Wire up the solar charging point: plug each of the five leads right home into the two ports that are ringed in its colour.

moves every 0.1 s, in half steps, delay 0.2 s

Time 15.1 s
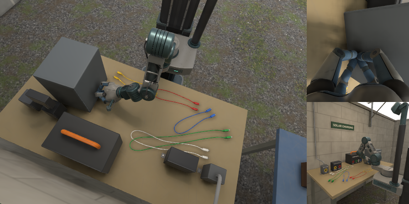C565 R443715363422558526484442580007t500485658i510500654m500510654r484500657e516620368

Ri530500511
Ri531500511m500511505
Ri531500511m500512506
R477500516i532500511
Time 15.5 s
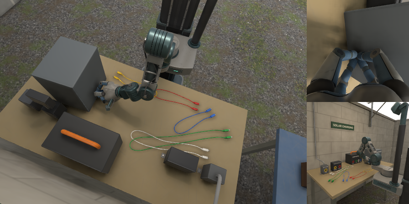C565 R443715363423558526484442580008t500485658i511500655m500512655r484500657e516620368

Ri532500510m500512505
Rm500511505
R481500513i532500509
Rm500510505
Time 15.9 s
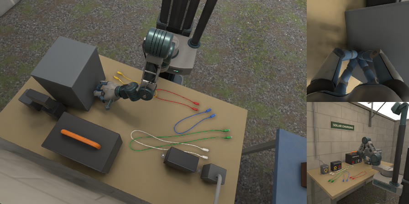C565 R442715364423558527484442580011t500485658i513500657m500514656r484500657e515620368

hold
Rm500508504
hold
Ri528500507m500506502
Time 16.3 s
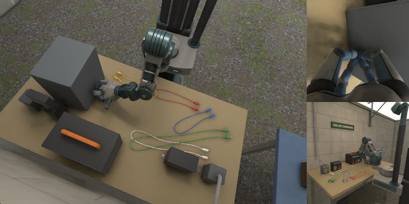C565 R442715365423558528485442580014t500485658i516500659m500517659r484500657e515620368

R486496503499500502500i527500507m500504502
Ri525500506m500503501
Ri524500506m500502501
Ri523500505m500501500
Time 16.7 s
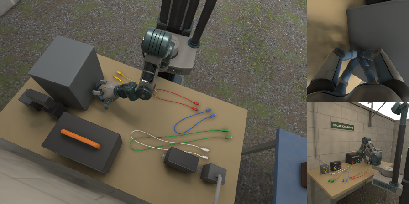C565 R441715365423558527485442580016t500485658i518500660m500519660r484500657e514620369

R490496502i521500505m500498499
Ri520500505m500496498
Ri518500504
Ri516500504m500497498
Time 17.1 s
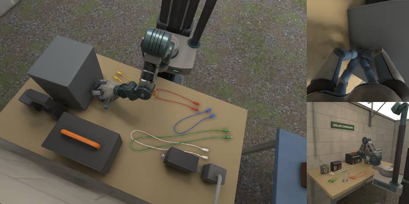C565 R441715365423558527485442580016t500485658i521500660m500519660r484500657e514620369

R493496504i514500503
Ri512500503
Ri510500503
Ri508500502
Ri507500502
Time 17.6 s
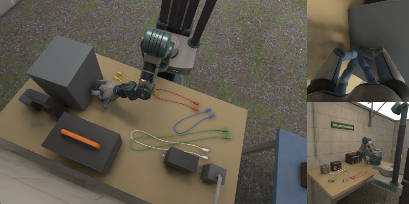C565 R440715365423558527485442580012t500485658i523500660m500516657r484500657e514620369

R496496501i505500501
R506496492500500500500i503500501
R519496483500498500500t500495499i507500500m500505500r496500500
R534496477500496500500i501500498r495500500
R545494475500496498500t500496500i496500497
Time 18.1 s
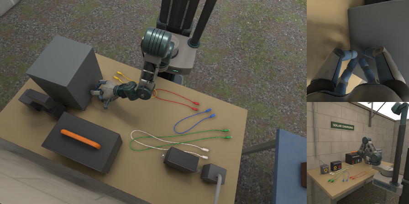C565 R442715364423558527484442580014t500484658i527500661m500516657r484500657e515620368

R561494473501492485500i493500497
R577494471499484471500e530460556
R591492470499476461500
R601492467498472457500
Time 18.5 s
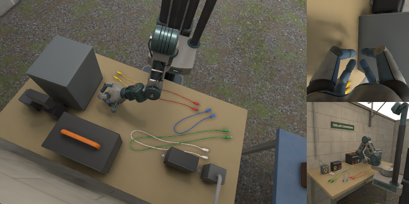C565 R455714357427565521473445579022t500480658i522500658m500520657r480500657e523615373

R608492461497468455500i499500500
R608492461496466458500
R606492462494466458500
R607492459494464460500
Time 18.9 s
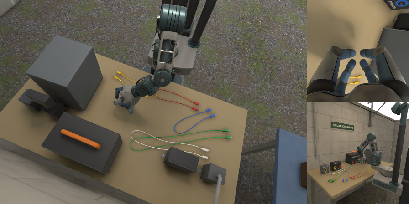C565 R478712349448585504440460569022t500480658i521500658m500520657r479500657e528607392

R606492460495462462500
R606494460495462462500
R606494460495462462500
R605492458493460463500
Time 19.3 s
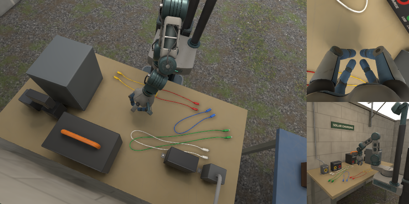C565 R502711340474596490416482551022t500480658i521500658m500520657r479500657e530606403

R607492459493460463500
R607492459493460465500
R606496460493458465500e482502469
R605496458493458465500e479506458
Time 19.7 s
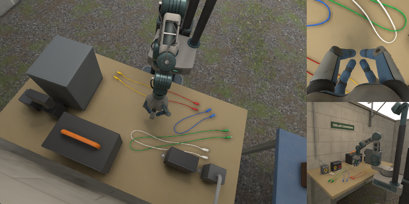C565 R526710332503598482403507524022t500480658i521500658m500520657r479500657e529606403

R605496458493460465500
R609498459491460465500
R610500461491460465500
R606500462490460465500
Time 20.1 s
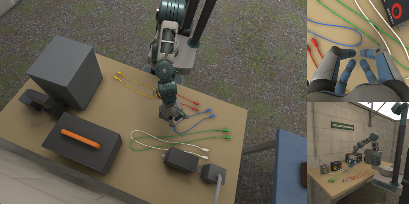C565 R550709323531593483405531493022t500480658i521500658m500520657r479500657e527608392

R606504460490460465500
R610506461490460465500
R610510461488460466500
R608512463486460466500
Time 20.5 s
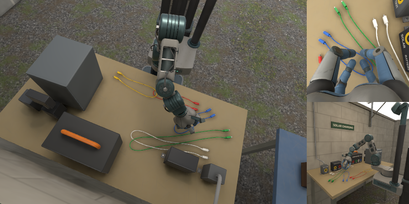C565 R574709315557582491421550464022t500480658i521500658m500520657r479500657e528614374

R611516465484460467500
R609520465482462469500
R596520471481466474500
R578518475484470477500
